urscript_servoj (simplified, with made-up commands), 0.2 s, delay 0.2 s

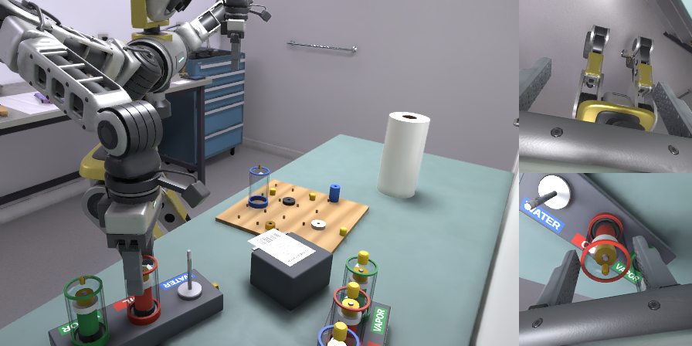R joints 48 122 -74 88 -67 71 143, 163 -658 110, 0 0 -100, 3 -100 0, 58. L joints 125 40 -82 127 -50 97 -89, 255 115 287, 0 0 -100, 0 -100 0, 110. Torso joints 378. Base. Camera 311 -1145 476, 2 92 -39, 100 0 5
right: servoj([0.8357, 2.1302, -1.2872, 1.5290, -1.1705, 1.2433, 2.4983])
right: rq_move(120)
left: servoj([2.1873, 0.7030, -1.4301, 2.2087, -0.8651, 1.6967, -1.5538])
left: rq_move(0)
set_torso([0.378])
set_base([0.000, 0.000, 0.0000])

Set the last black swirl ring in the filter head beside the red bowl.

right: servoj([0.8348, 2.1381, -1.2695, 1.5287, -1.1684, 1.2616, 2.4730])
right: rq_move(121)
set_base([0.000, 0.000, 0.0004])
